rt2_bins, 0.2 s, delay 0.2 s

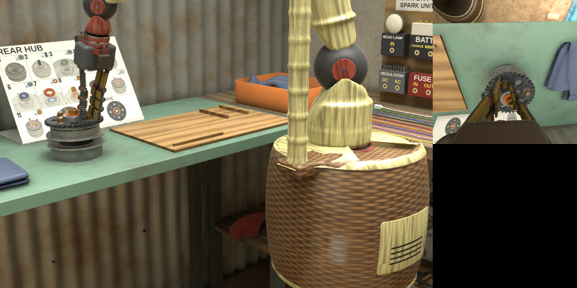R 461 472 968, 22 8 -97, -13 99 6, 21. Base. Camera -975 1071 1306, 79 -55 -27, -57 -82 -1

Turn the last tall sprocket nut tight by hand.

0 128 128 128 128 128 128 232 128 128 128
